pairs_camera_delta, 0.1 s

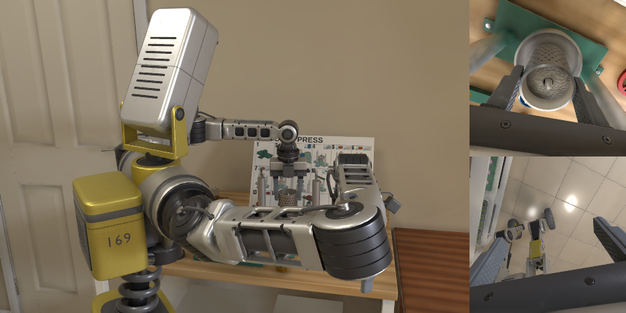R 222 224 948, 3 95 30, 37 27 -89, 110. L 167 123 1510, 3 95 31, 100 -1 -8, 60. Base. Camera 720, -3 -95 -30

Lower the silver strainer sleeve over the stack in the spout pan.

R: position x=+0 y=+0 z=+0 | L: position x=+0 y=+6 z=+2 rotation rx=+0.0 ry=+0.0 rz=+0.0 grip=-6 | base forward=+0 left=+0 turn_left=+0.0
